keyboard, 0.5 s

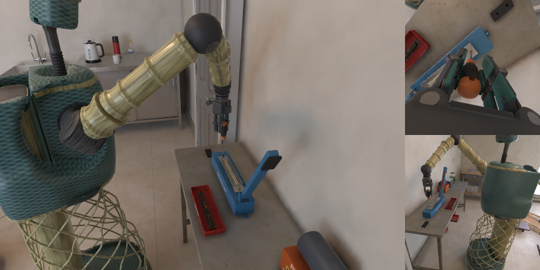R 92 632 1254, 0 100 1, 68 -1 73, 31. Base. Camera 884, 0 47 88, 100 0 0

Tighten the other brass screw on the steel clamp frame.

> d3 r22 s52 q54 x31
